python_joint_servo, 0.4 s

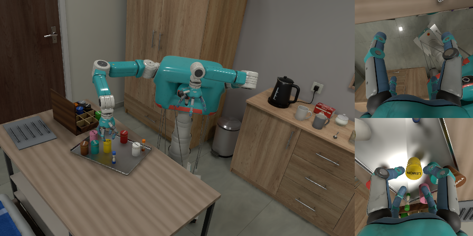R joints 80 72 -83 86 -81 79 -52, 511 -399 105, 0 0 -100, -14 -99 0, 53, tips 0 -33 123, 33 0 123, 0 33 123, -33 0 123. L joints 113 35 -73 86 -66 97 -12, 418 31 308, 0 0 -100, 0 -100 0, 126, tips 0 73 123, 73 0 123, 0 -73 123, -73 0 123. Torso joints 423. Base. Camera 1819 7 1071, -86 -3 -51, -10 99 12
right.servo_j([1.401, 1.257, -1.441, 1.499, -1.417, 1.375, -0.916])
right.gripper.move(0.053)
right.move_thumb(0.000, -0.033, 0.123)
right.move_index(0.033, 0.000, 0.123)
right.move_middle(0.000, 0.033, 0.123)
right.move_ring(-0.033, 0.000, 0.123)
left.servo_j([1.964, 0.610, -1.274, 1.509, -1.151, 1.687, -0.218])
left.gripper.move(0.126)
left.move_thumb(0.000, 0.073, 0.123)
left.move_index(0.073, 0.000, 0.123)
left.move_middle(0.000, -0.073, 0.123)
left.move_ring(-0.073, 0.000, 0.123)
torso.move(0.423)
base.move(0.000, 0.000, 0.000)

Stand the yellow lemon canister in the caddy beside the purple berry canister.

right.servo_j([1.395, 1.253, -1.443, 1.496, -1.423, 1.365, -0.918])
right.move_index(0.034, 0.000, 0.123)
